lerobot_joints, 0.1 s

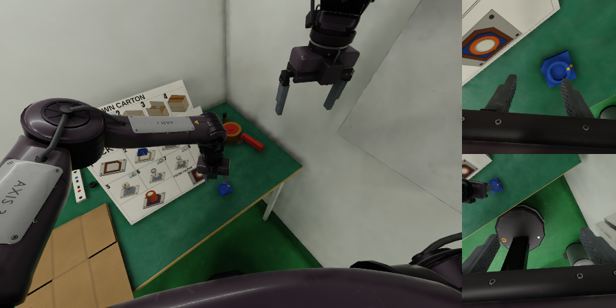R joints -21 146 40 105 -78 50 142, 446 -236 437, 0 0 -100, 0 -100 0, 110. L joints 92 1 -121 72 -61 11 149, 504 -12 72, 0 0 -100, -24 -97 0, 60. Torso joints 785. Base. Camera 132 -13 690, 62 -10 -78, -16 -99 0
{"right_j1.pos": -20.7, "right_j2.pos": 146.2, "right_j3.pos": 40.4, "right_j4.pos": 105.1, "right_j5.pos": -77.6, "right_j6.pos": 50.1, "right_j7.pos": 141.8, "right_grip.pos": 100, "left_j1.pos": 92.2, "left_j2.pos": 0.7, "left_j3.pos": -120.5, "left_j4.pos": 72.0, "left_j5.pos": -61.4, "left_j6.pos": 11.0, "left_j7.pos": 149.4, "left_grip.pos": 54, "t1.pos": 784.6, "forward.pos": 0.0, "left.pos": 0.0, "turn_left.pos": 0.0}

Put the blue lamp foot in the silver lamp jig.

{"right_j1.pos": -20.7, "right_j2.pos": 146.3, "right_j3.pos": 40.5, "right_j4.pos": 105.1, "right_j5.pos": -77.6, "right_j6.pos": 50.1, "right_j7.pos": 141.9, "right_grip.pos": 100, "left_j1.pos": 89.8, "left_j2.pos": -4.1, "left_j3.pos": -120.1, "left_j4.pos": 67.5, "left_j5.pos": -61.5, "left_j6.pos": 10.7, "left_j7.pos": 149.7, "left_grip.pos": 54, "t1.pos": 784.6, "forward.pos": 0.1, "left.pos": -0.1, "turn_left.pos": 0.0}
